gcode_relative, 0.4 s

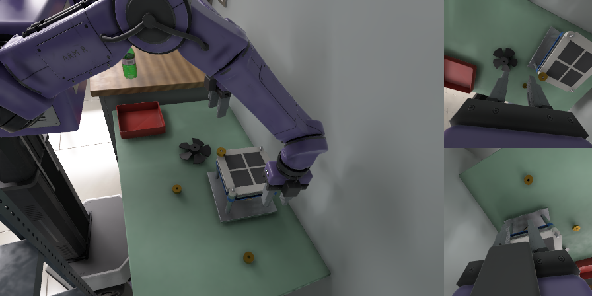R 574 -379 176, 0 -1 -100, -99 15 0, 40. L 490 -83 244, -1 1 -100, 27 -96 -1, 40. Base. Camera 288 -655 696, 27 64 -71, 96 -27 13

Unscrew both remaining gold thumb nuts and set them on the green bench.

T1 G91 G1 X37.4 Y44.2 Z7.9 A0.1 B-0.4 C-5.5 S39.7
T2 G91 G1 X1.9 Y-60.3 Z-37.9 A-0.2 B0.2 C-1.1 S40.4
